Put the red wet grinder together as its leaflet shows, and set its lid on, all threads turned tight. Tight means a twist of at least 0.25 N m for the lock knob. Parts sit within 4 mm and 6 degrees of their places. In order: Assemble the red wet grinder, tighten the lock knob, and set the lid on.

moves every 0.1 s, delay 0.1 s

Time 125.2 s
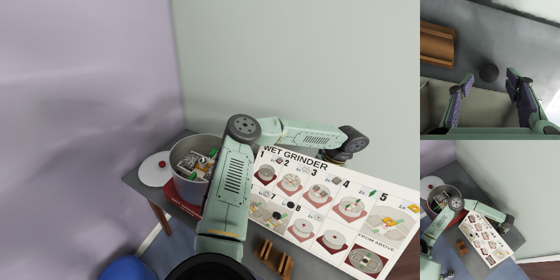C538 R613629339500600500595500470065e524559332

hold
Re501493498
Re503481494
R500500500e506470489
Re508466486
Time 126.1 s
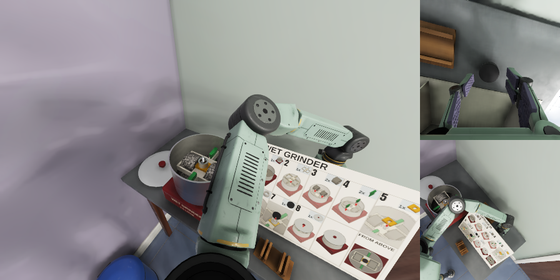C538 R613629339500600500595500470065e529540323

Re505489492
hold
hold
hold
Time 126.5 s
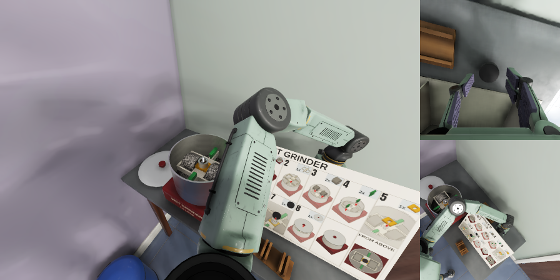C538 R613629339500600500595500470065e530537321

hold
R500502501e499505503
R499504502e497507505
R499506502e497509506
R499506502e497509506
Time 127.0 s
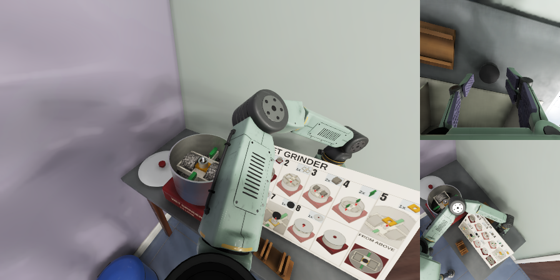C538 R613630340500600500595500470065e529539323

R500506501e497510506
R500505501e497510506
R500505501e498509505
R500505501e497509505
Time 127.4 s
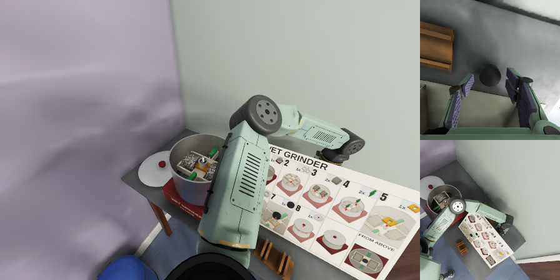C538 R613632340500600500595500470065e529542324

R500506500e498509505
R500506500e498509505
R500506500e498509504
R500506500501500500491e498510504
